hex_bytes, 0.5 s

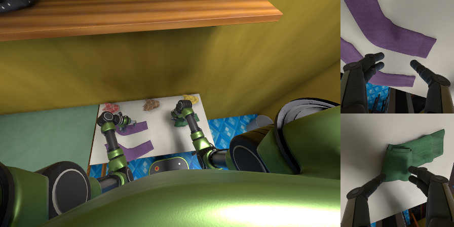R 80 875 386, 24 97 1, 97 -24 3, 48, tips 0 -33 146, 12 32 147, -12 32 147. L -315 833 302, 0 100 0, 89 0 45, 56, tips 0 37 145, 12 -36 146, -12 -36 146. Base. Head -11 63. Camera 945, 0 89 45, 100 0 0

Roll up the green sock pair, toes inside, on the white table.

80A7C186B86F7CA86996D8007EF8018008188018008188018008008008008008008D8800800800800800800800800800800800800800800
